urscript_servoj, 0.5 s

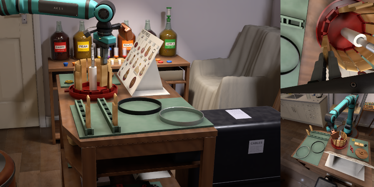R joints 26 11 84 7 88 -45, 705 -279 188, 0 13 -99, -33 94 12, 7. Camera 155 -1996 594, 37 88 -30, 92 -39 1
servoj([0.4464, 0.1935, 1.4621, 0.1163, 1.5343, -0.7869])
rq_move(240)

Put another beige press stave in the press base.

servoj([0.4438, 0.1935, 1.4874, 0.1208, 1.5073, -0.8026])
rq_move(255)
